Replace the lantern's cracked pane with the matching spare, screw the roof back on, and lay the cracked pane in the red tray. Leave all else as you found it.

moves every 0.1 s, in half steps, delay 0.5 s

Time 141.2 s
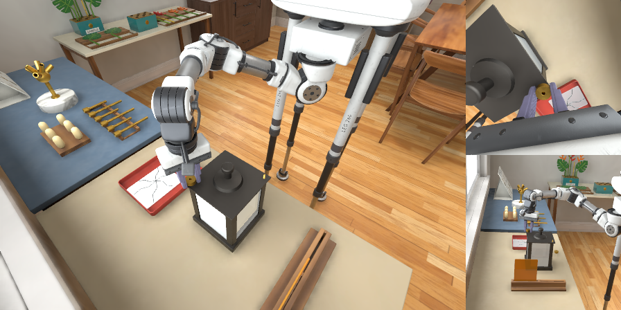C546 R478617342500600500409500459026e488570431

R500498500500630500500e500500500
R500498500500630500500
R502498501500630500500e500502500
R500498500500630500500e500502500
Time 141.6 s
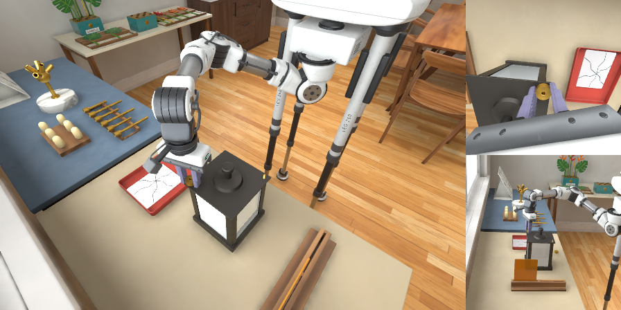C546 R478617342500600500406500535026e489568431

R500498500500630500500e500500500
R500498500500632500500e500500500
R500498500500632500500
R500498500500630500500
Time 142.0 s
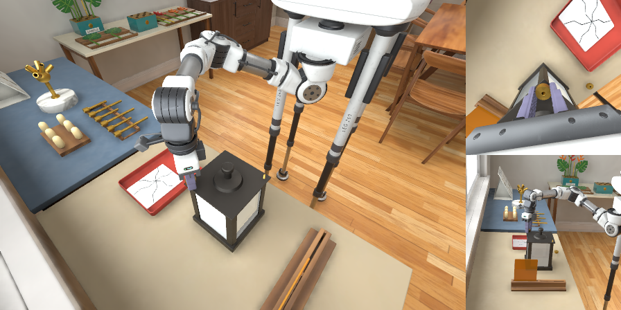C546 R478617342500600500480500598026e489568431

R500498500500622500500
R500498500500582500500
hold
R500498500500506500500
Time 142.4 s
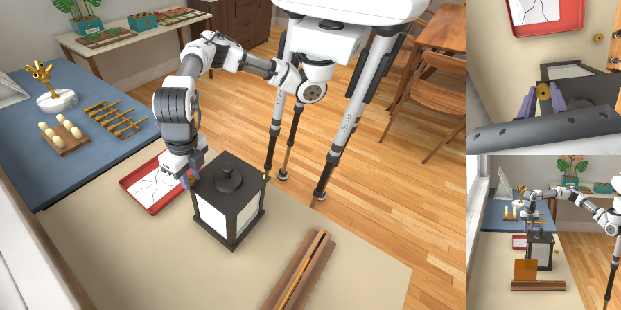C546 R478618342500600500554500584026e489568431

hold
hold
R500498500500500500511
hold
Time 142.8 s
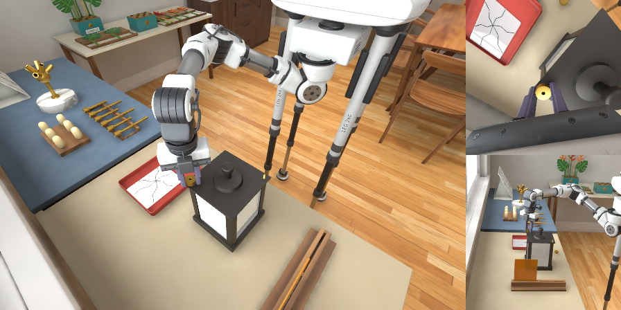C546 R478618342500600500598500519026e491564431

hold
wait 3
R500500500500474500500
R500500500500430500500e489524501
R500500500500394500500
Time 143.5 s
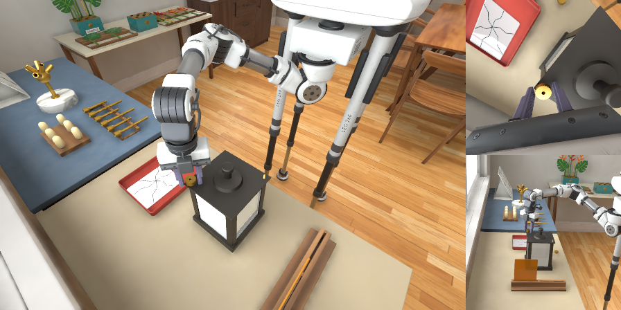C546 R478617342500600500598500518037e491563431

R500500500500380500500
R500500500500378500500
R500500500500378500500
R500500500500378500500
R500502500500376500500
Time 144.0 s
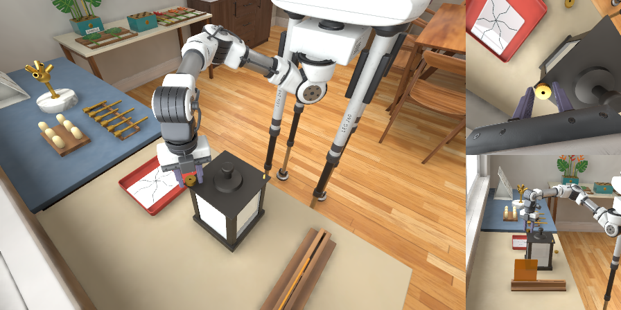C546 R478617342500600500593500538037e490565431

R500500500500376500500
R500500500500378500500
R500500500500378500500
R500502500500378500500
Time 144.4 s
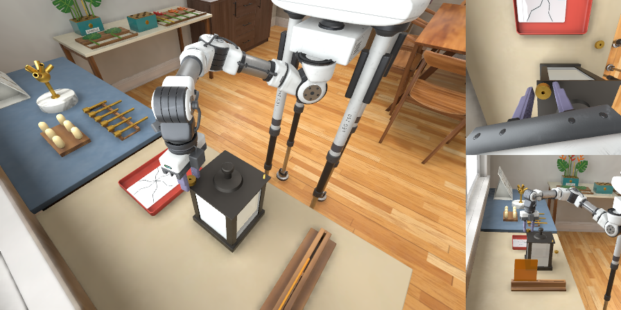C546 R478617342500600500535500594037e488571431

R501500498500378500500
R501500498500378500500e500500500
R500500500500376500500
R499500502500376500500
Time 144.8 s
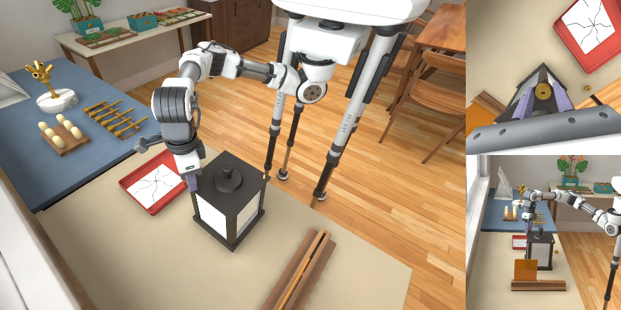C546 R478617342500600500453500588037e487575431

R500500500500402500463
R500500500500448500500
hold
hold
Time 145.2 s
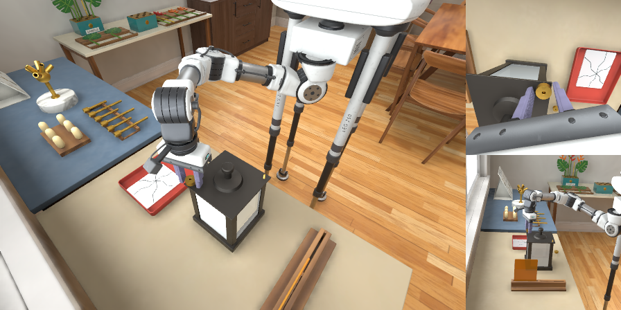C546 R478617342500600500403500525037e486578430

hold
hold
R500500500500524500500
R500500500500570500500
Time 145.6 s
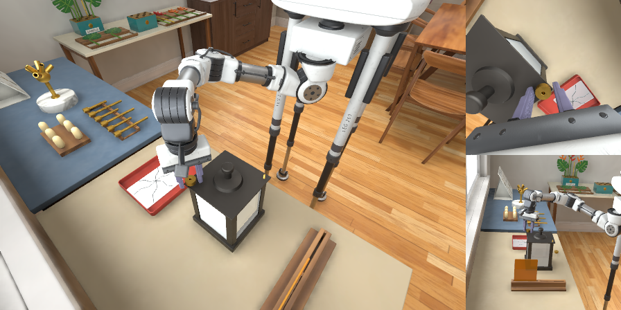C546 R478617342500600500408500461037e485580430

R500500500500606500500
R500500500500620500500
R500500500500622500500
R500500500500624500500
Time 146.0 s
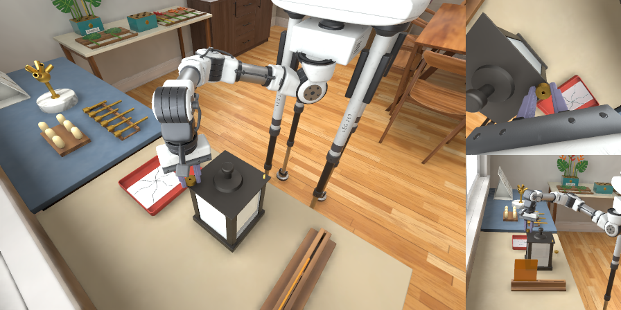C546 R478617342500600500408500460027e485580430

R500500500500624500500
R500500500500622500500
R500500500500622500500
R500500500500622500500
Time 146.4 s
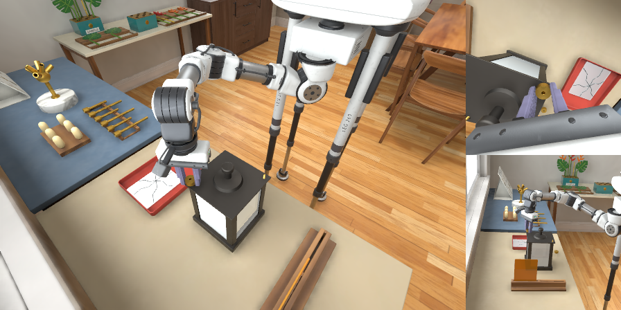C546 R478617342500600500402500519027e486577430

R500500500500624500500e509478502
R500500500500624500500e502498501
R500500500500624500500
R500500500500624500500e504490501
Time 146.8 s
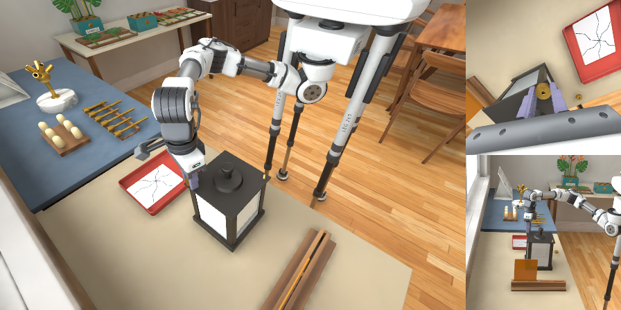C546 R478617342500600500449500586027e488572431

R499500502500598500500e502494501
R499500502500554500500
hold
hold
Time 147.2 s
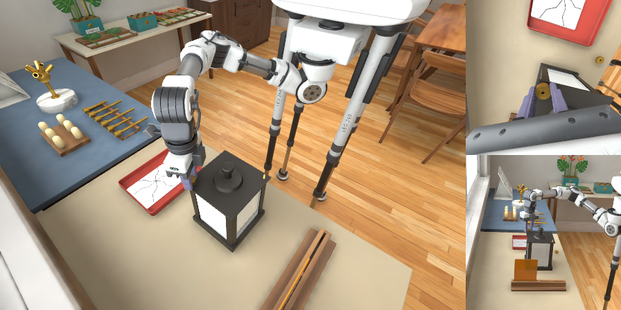C546 R478617342500600500530500595027e489568431

R500500500502502501500
hold
hold
R500500500500522500500
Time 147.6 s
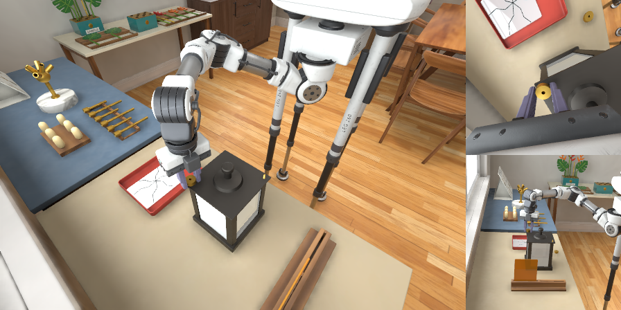C546 R478617342500600500581500559027e489568432

R500500500500540500500
R500500500500536500500
hold
hold
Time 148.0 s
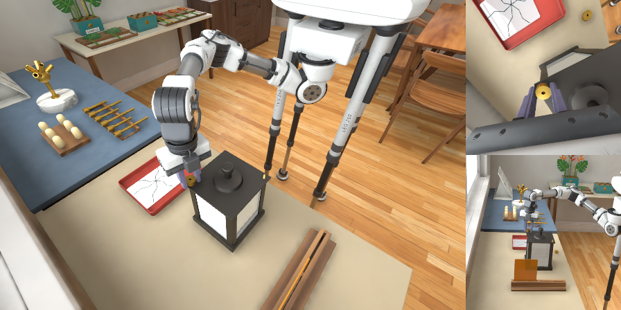C546 R478617342500600500582500557027e489567431

hold
R500500500500522500500
R500500500500540500500
R500500500500534500500
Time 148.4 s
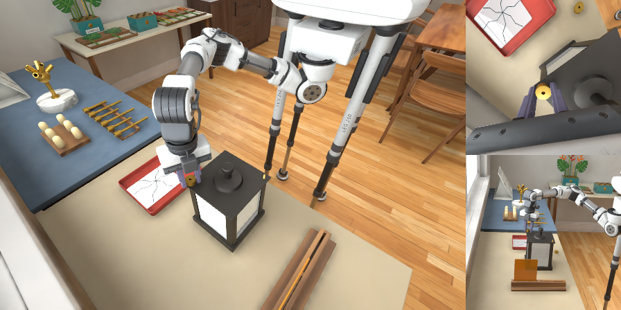C546 R478617342500600500591500542027e490566431

hold
hold
hold
R500500500500504500518
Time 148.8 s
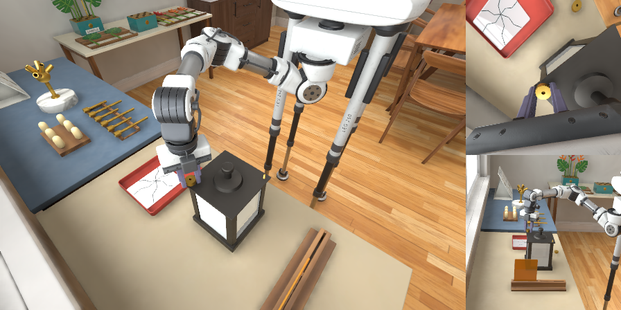C546 R478617342500600500593500537027e490566431

hold
hold
hold
hold
hold
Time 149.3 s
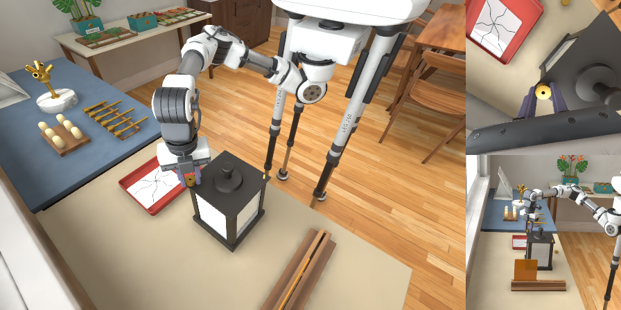C546 R478617342500600500597500523027e491564431

R500484500
R500458500
R501436511498486503500e507484513
R504430531491464511500e496502543
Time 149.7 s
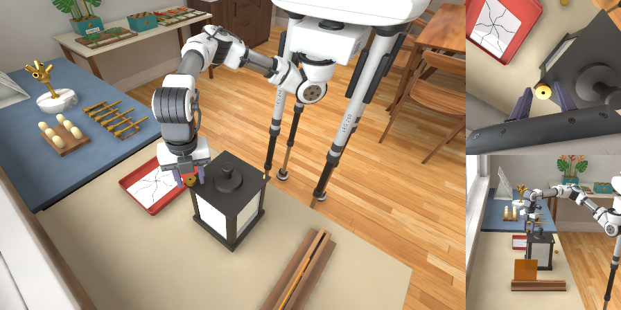C546 R478617342500600500598500522045e491564431

R504442562485440522500e495510593
R510462590481420536500e491534636
R517492608487406548500e498554657
R520522610495400555500e510566658
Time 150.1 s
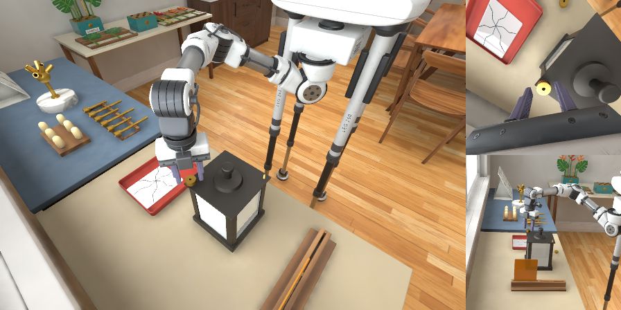C546 R478612342500600500598500522045e491563431

R524552605509396553500
R527572598524396547500
R532590589537394534500e536542600
R533604580549394519500
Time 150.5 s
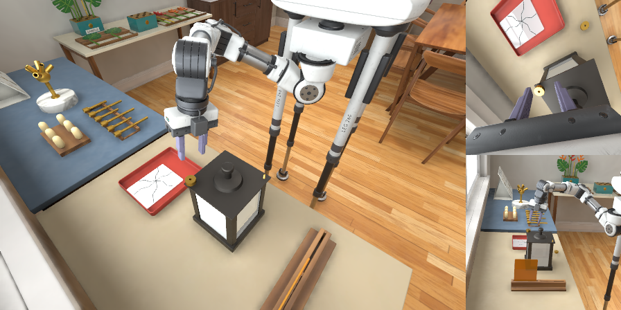C546 R480602356484598487577521561045e491565447

R534614573554394502500
R535620566555394485500
R532622556548400475500
R528618545538408469500
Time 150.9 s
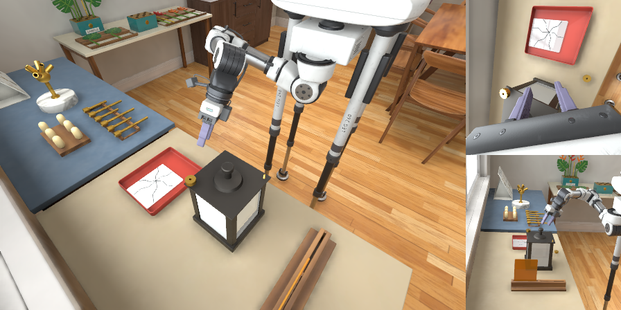C546 R484613376464590475509530595045e494578476

R524600531527426473500
R515572517516448482500
R505542507507470491500
R502518501
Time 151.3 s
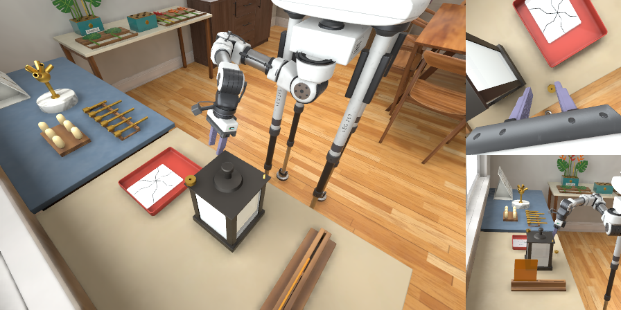C546 R491636391480597488441498580045e498586487

R500504500
hold
hold
R500520500
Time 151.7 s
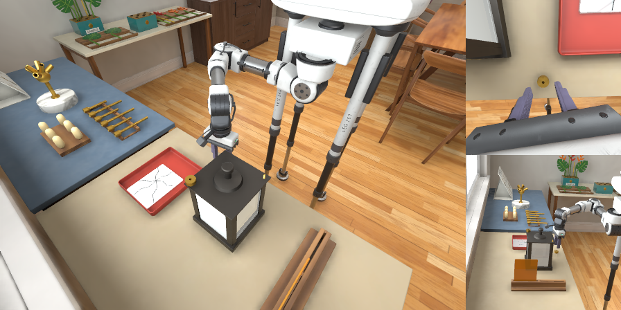C546 R495654396499600500411499545045e497595487

R500542500e498526496
R503552500e498532499
R501544498e497526500
R500526500e498512499
R499510502e502504501
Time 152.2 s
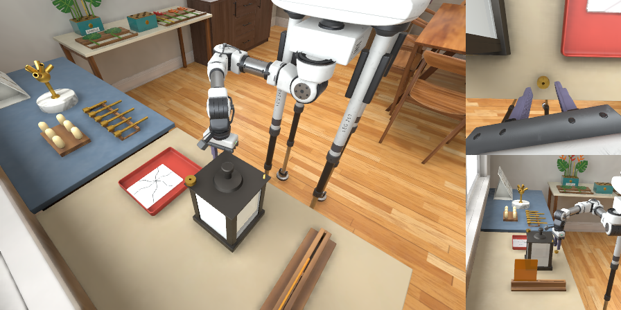C546 R495655396500600500410500543045e496597486

Re500500500
R500500500500500500460
R501500498500500500460
R500500500500500500460
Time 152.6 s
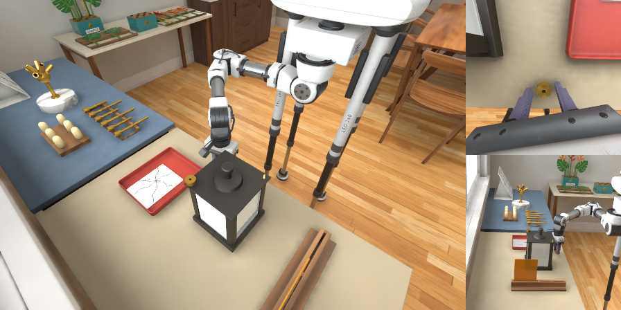C546 R495664396500600500410500543045e496602486

hold
R500500500500500500468
hold
hold
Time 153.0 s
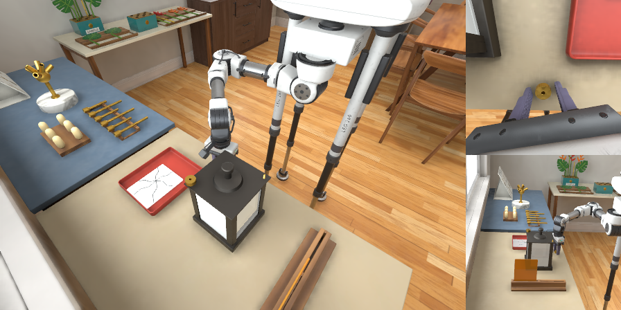C546 R495665396500600500410500543045e496602486

hold
hold
hold
R500472500
R500440500499492502500
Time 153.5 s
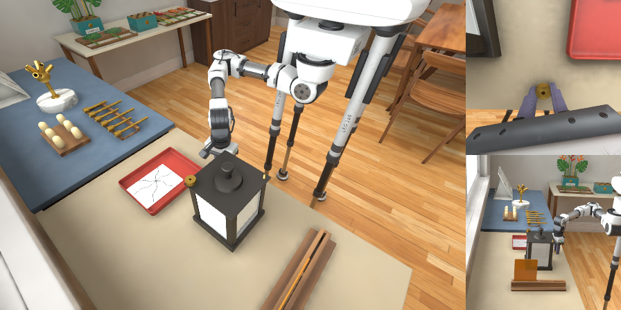C546 R495665396500600500410500543026e496602486

R497406498497458510500
R496390492495420519500e508452509
R497382485495394529500e509456507
R502386478495386535500e509464505
R504394472500384538500
R506398467506384541500
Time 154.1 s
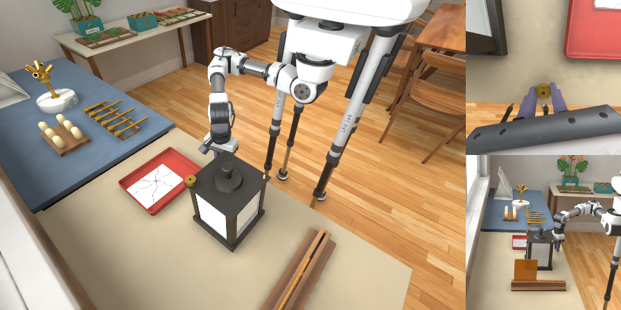C546 R495657396499600500408499539026e496599486

R511404460512384540500
R518408455517386536500
R523416449522386533500
R528420443526384528500
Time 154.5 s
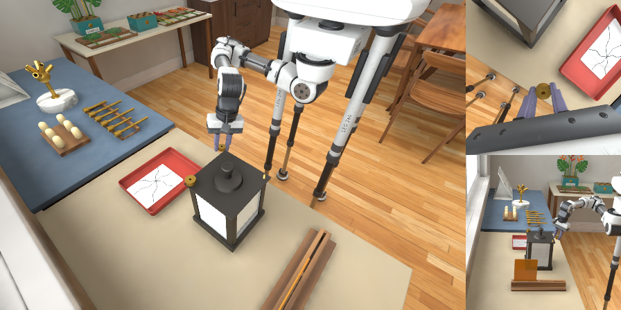C546 R495635393482598490407480470026e498590488

R535430436530382524500
R542438434532384518500
R549452429534384512500e474466398
R554462425536384506500e483454392
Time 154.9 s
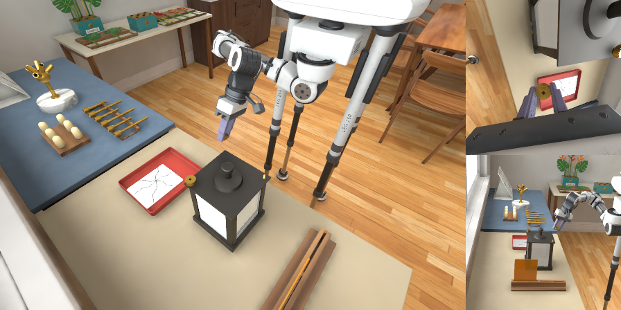C546 R498616385469593479463468413026e497583484

R561480420538384500500e484464375
R565496419538384497500e484486360
R566520420536384493500
R564540426532388492500
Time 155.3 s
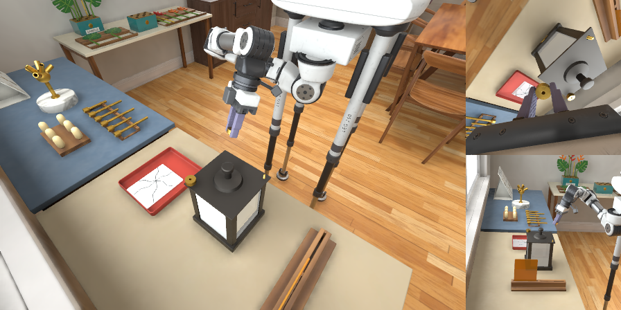C546 R505602372475594475542488410026e492577470

R549558447522410492500e501516412
R529564470512436494500e501512460
R510552490504466498500e497512490
R504536498e495518496
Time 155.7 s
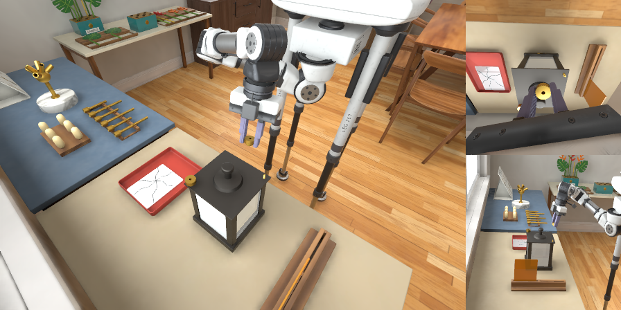C546 R517599357491599487594504467026e488571445

R500516500500498500500e497508500
Re500502500
R500498500
R500500500
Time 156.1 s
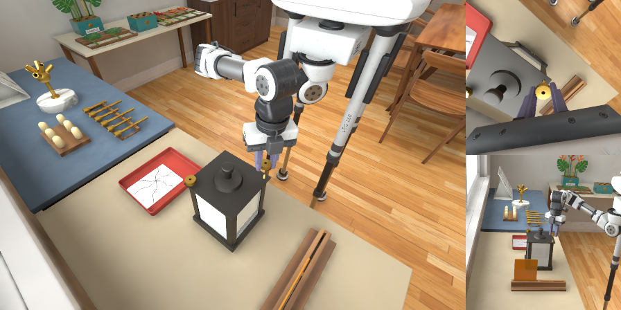C546 R526610347500600500597500523026e487575426

hold
R500504500
R500512500
R500518500
R500520500
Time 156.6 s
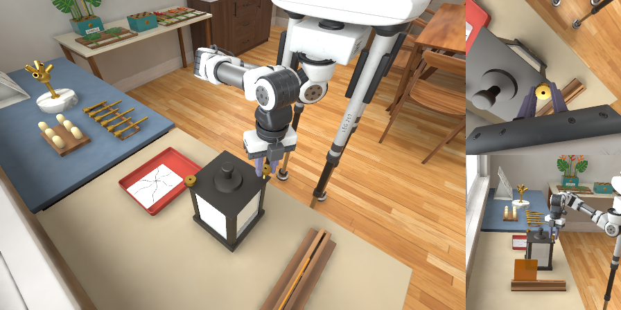C546 R526613347500600500597500526026e487577425

R500516500500526500500
R500512500500574500500
R502502501501612498500
R502502501501628498500e515448517
R502502501501630498500
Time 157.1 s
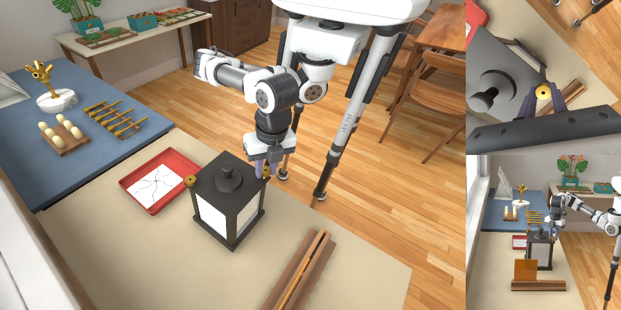C546 R526615347500600500597500526026e486578425

R502502501501632498500e508474509
R502502501501630498500e503490505
R502502501501630498500e500504497
R502502501501630498500e498506499
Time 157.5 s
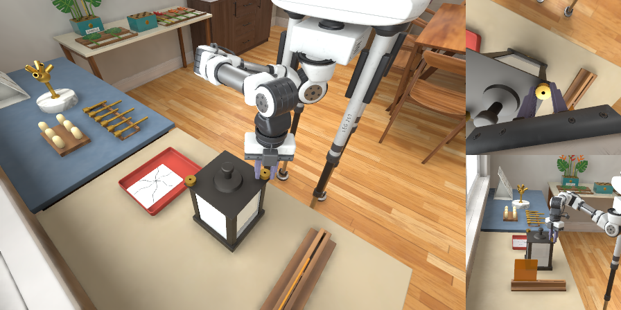C546 R526617347500600500599500485026e487575427

R503502500501632498500e498504499
R503502500500632500500e500498500
R503502500500630500500e502494501
R501502498498630499500e498506499
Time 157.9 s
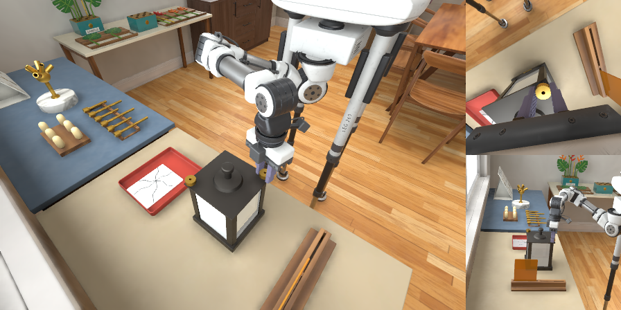C546 R526617347499600500551500414026e489568429

R501502498498630499500e500500503
R501502498500632500500e498504499
R501502498500632500500e499500502
R501502498498630499500e497506500
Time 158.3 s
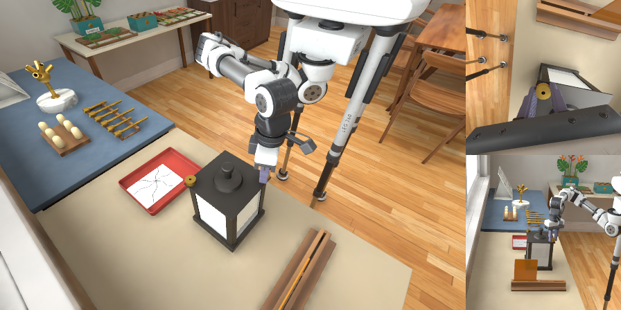C546 R526617347499600500465500406026e489568429

R501502498500630500500e500498503
R500502500500630500500e502498501
R500502500500630500500e499504502
R500502500500630500500e500498503
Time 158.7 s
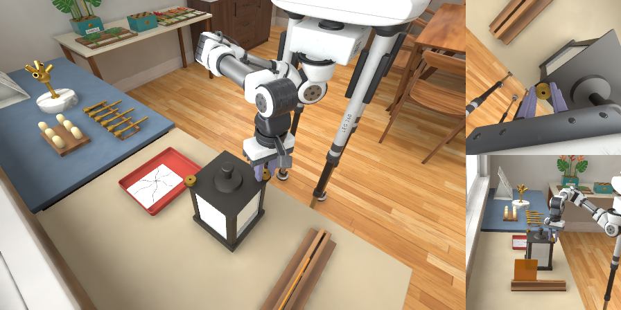C546 R526617347499600500405499468026e490568429

R500502500500630500500e497504500
R500502500500632500500e499500502
R500502500500630500500e497506500
R500502500500630500500
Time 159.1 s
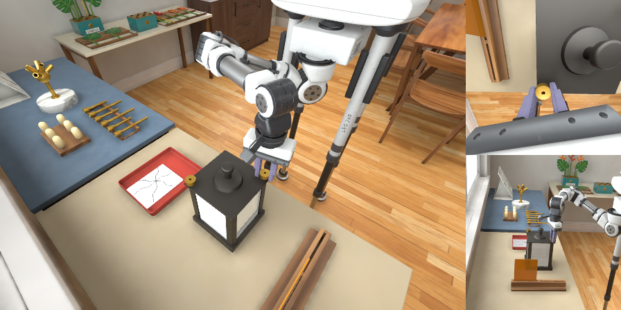C546 R526617347500600500415500553026e490568429

R500502500500630500500e513468510
R499502502500604500500e509478507
R499502502500556500500
hold
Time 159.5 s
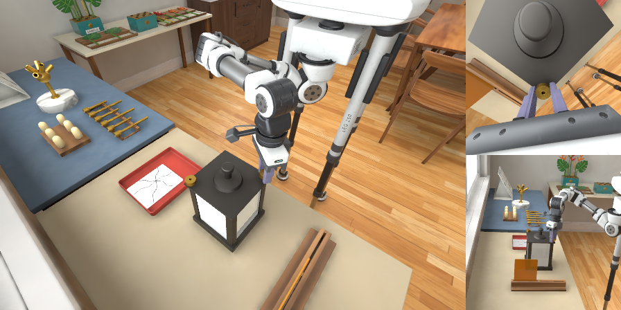C546 R526617347500600500488500599026e489568429

hold
hold
R499502502500500500512
hold
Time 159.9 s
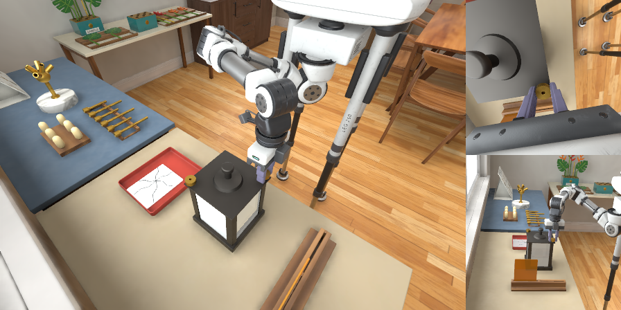C546 R526617347500600500566500575026e491564430

hold
hold
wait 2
R501500498500472500500
R501500498500426500500
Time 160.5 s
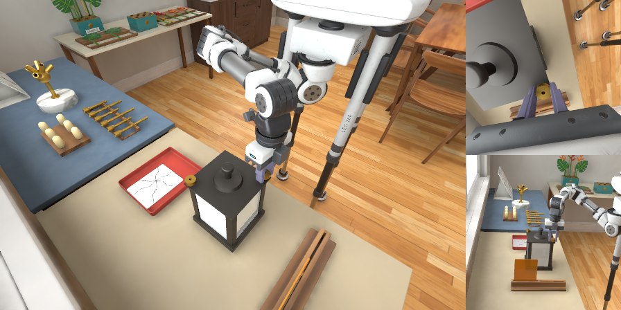C546 R526617347500600500572500570026e491564430

R501500498500388500500e481548485
R500498500500374500500
R500498500500372500500
R500500500500370500500
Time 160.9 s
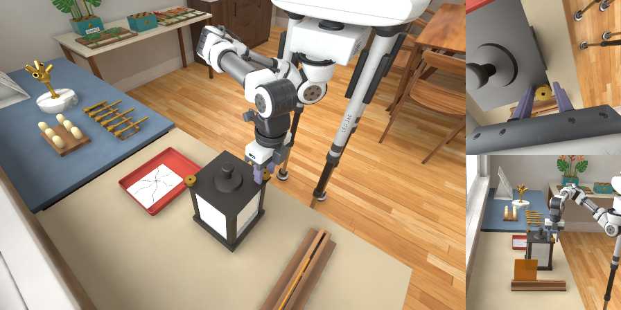C546 R526617347500600500571500570038e491564430

R500500500500370500500e495520493
R500500500500372500500e498504499
R500500500500372500500e500494503
R500500500498372499500e500500500
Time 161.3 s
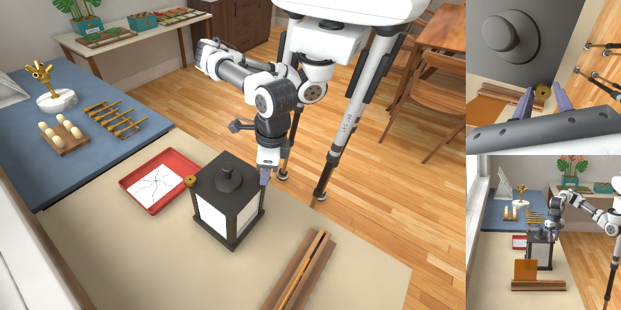C546 R526617347500600500505500600038e488572428

R500500500498370499500e500500503
R500500500500370500500e500502500
R500500500499372502500e501498498
R500500500500372500500e500498500
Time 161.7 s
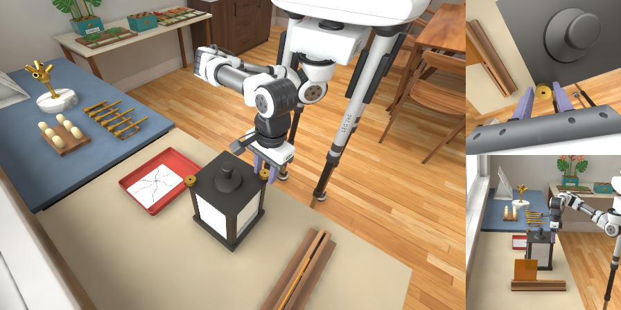C546 R526617347500600500426500567038e487577426

R500500500500372500500e499500502
R500500500500370500500e500500500
R500500500498370499500e500502500
R500500500498372499500e500502500
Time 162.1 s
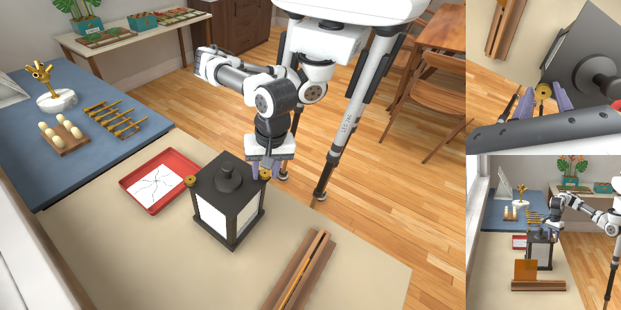C546 R526617347500600500401500484038e487577426

R500500500500372500500e500500500
R500500500500372500500e500500500
R500500500500370500500e500498500
R500500500500370500500e500500500
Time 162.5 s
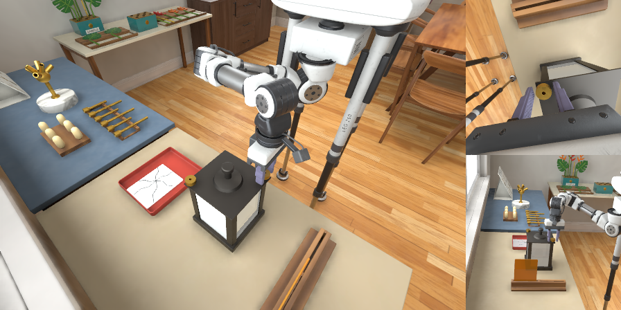C546 R526617347500600500449500414038e487577426

R500500500500370500500e500498500
R500500500500372500500e500502500
R500500500500372500500e500498500
R500502500500372500500
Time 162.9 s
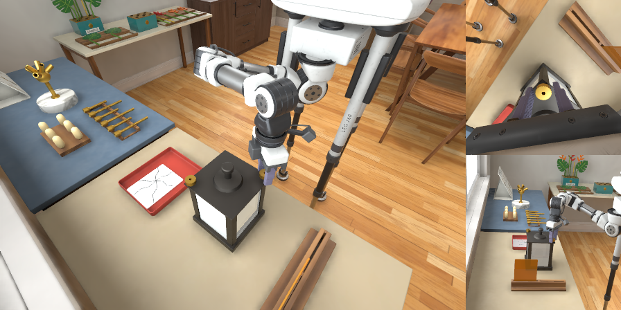C546 R526617347500600500534500406038e487577426

R500500500500398500462
R500500500500444500500
hold
R500500500500498500500
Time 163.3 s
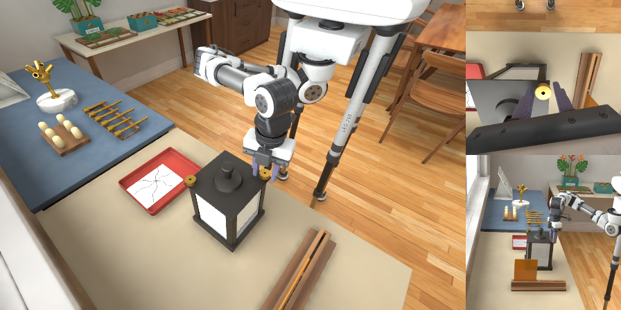C546 R526617347500600500594500467038e487577426

hold
hold
R500500500500528500500
R500500500500574500500e507468513
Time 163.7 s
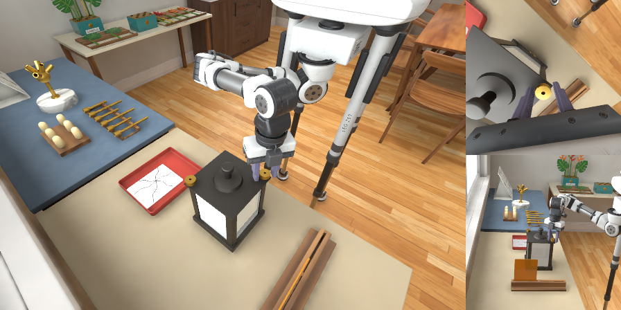C546 R526617347500600500597500524032e486580425

R500500500500612500500
R500500500500628500500
R500500500500630500500
R500500500500630500500e510468510
